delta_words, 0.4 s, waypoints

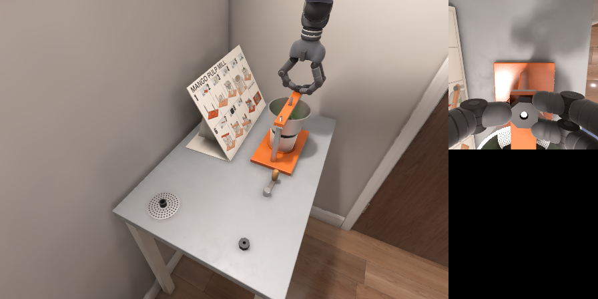R 263 419 769, -1 100 0, 85 1 -52, 18, tips 0 -23 159, 15 18 160, -15 19 160. Base. Camera 618, -1 68 74, 100 1 0

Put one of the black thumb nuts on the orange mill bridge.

R left 1 down 1 away 1 cw 46 close 15t500505498i500493497m500492497 B500500500
